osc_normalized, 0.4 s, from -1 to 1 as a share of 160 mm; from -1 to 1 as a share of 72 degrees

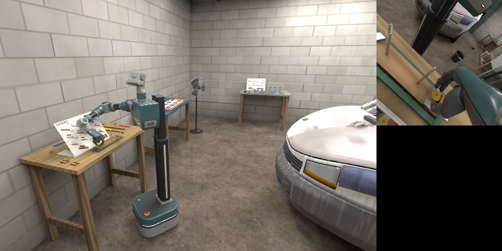R 405 -166 49, -1 1 -100, -77 64 1, 31, tips 15 24 125, 24 70 126, 6 70 125, -10 40 64, -22 39 56. Base. Camera 595 1578 768, -50 -80 -33, -85 53 0

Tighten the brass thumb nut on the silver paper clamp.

[-0.006, 0.006, 0.003, 0.000, -0.001, 0.552, 0.35, 0.000, 0.000, 0.000, 0.000, 0.000, 0.000, 0.000, 0.000, 0.000, 0.000, 0.000, 0.010, -0.001, -0.006, 0.004, 0.000, 0.000, 0.000]
